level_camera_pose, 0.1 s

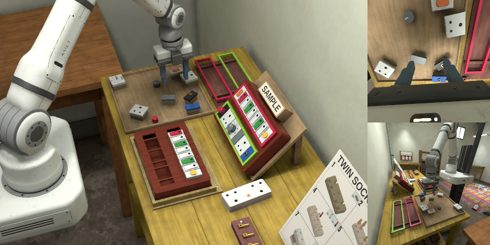R -92 1136 1533, 0 100 0, 94 0 33, 59. Base. Camera 1225, -4 65 76, 100 6 0
R477784633500600500594500533059 B500500500

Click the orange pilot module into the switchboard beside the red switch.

R477785652500600500593500536059
